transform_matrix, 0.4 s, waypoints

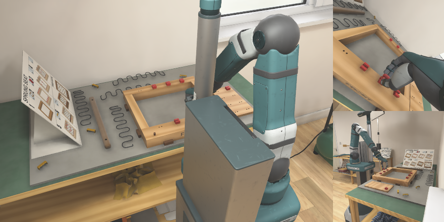R 44 439 103, 0 0 -100, 0 100 0, 16, tips 15 31 124, 21 61 125, 4 62 126. Base. Camera -396 -414 830, 28 74 -61, 93 -37 -1
matrix: -1.000 -0.001 0.000 0.044 -0.001 1.000 0.000 0.439 0.000 0.000 -1.000 0.103; gripper: 0.016; thumb: 0.015 0.031 0.124; index: 0.021 0.061 0.125; middle: 0.004 0.062 0.126
base: 0.000 0.000 0.000

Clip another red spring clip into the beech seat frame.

matrix: -1.000 -0.003 -0.003 0.044 -0.003 1.000 -0.002 0.439 0.003 -0.002 -1.000 0.103; gripper: 0.001; thumb: 0.015 0.037 0.123; index: 0.021 0.055 0.123; middle: 0.004 0.060 0.125
base: -0.096 0.000 0.000
